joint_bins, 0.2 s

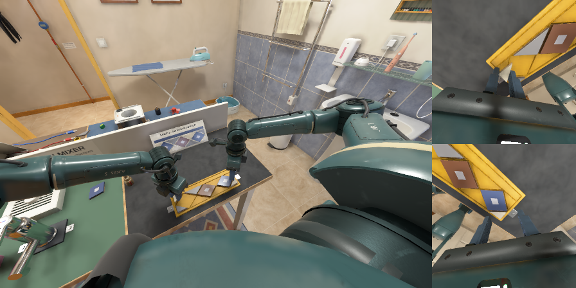R joints 72 63 -94 117 73 -76 4, 379 -271 912, 0 -1 -100, 79 -62 1, 57. L joints 86 5 -115 88 -92 65 -151, 404 -30 884, -1 0 -100, -81 -58 1, 21. Torso joints 473. Base. Camera 101 -40 1405, 63 -35 -69, -48 -88 0

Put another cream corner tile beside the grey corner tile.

128 128 128 128 128 128 128 131 125 129 127 124 127 126 126 34 128 128 128 128
